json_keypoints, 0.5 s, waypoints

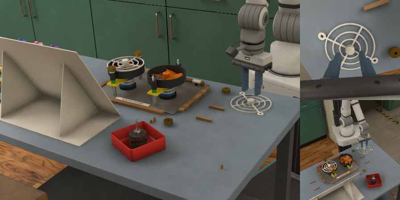R 384 74 52, 1 0 -100, 2 -100 0, 36. Base. Camera 1481 894 699, -58 -68 -44, -74 67 -7
{"arm": {"points": [382.9, 74.3, 171.9, 383.1, 102.3, 51.9, 384.2, 46.6, 51.9]}, "base": [0.0, 0.0, 0.000]}

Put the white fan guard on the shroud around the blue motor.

{"arm": {"points": [383.2, 74.7, 138.3, 383.6, 102.6, 18.3, 384.7, 46.9, 18.3]}, "base": [0.2, 0.0, 0.000]}
